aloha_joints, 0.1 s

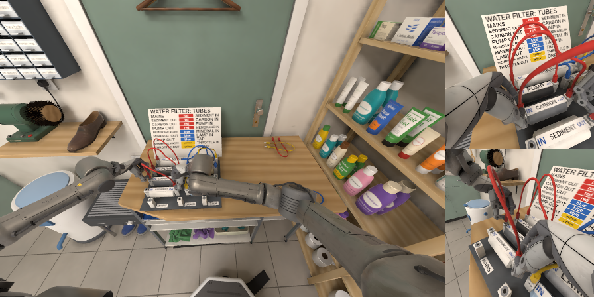R joints 50 8 -70 94 33 -56 64, 508 253 935, -28 35 -89, 81 59 -2, 1, tips 18 38 121, 19 62 123, 7 48 68, -11 46 60. L joints 3 68 -23 114 55 -40 52, 555 398 936, 1 -46 -89, -99 -11 4, 1, tips 18 -38 122, 19 -62 123, 7 -49 68, -11 -47 60. Torso joints 832. Base. Head 3 43. Camera 136 8 1536, 73 4 -69, 6 -100 0
[0.061, 1.190, -0.410, 1.996, 0.960, -0.693, 0.906, 0.01, 0.018, -0.038, 0.122, 0.019, -0.062, 0.123, 0.007, -0.049, 0.068, -0.011, -0.047, 0.060, 0.870, 0.140, -1.219, 1.640, 0.583, -0.972, 1.114, 0.01, 0.018, 0.038, 0.121, 0.019, 0.062, 0.123, 0.007, 0.048, 0.068, -0.011, 0.046, 0.060, 0.832, 0.000, 0.000, 0.000, 0.061, 0.754]

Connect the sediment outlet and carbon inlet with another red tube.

[0.061, 1.184, -0.415, 1.989, 0.960, -0.690, 0.902, 0.00, 0.021, -0.065, 0.108, 0.024, -0.038, 0.108, 0.007, -0.049, 0.068, -0.011, -0.047, 0.060, 0.866, 0.139, -1.222, 1.632, 0.581, -0.966, 1.111, 0.00, 0.021, 0.064, 0.109, 0.024, 0.038, 0.108, 0.007, 0.048, 0.068, -0.011, 0.046, 0.060, 0.832, 0.000, 0.000, 0.000, 0.060, 0.754]
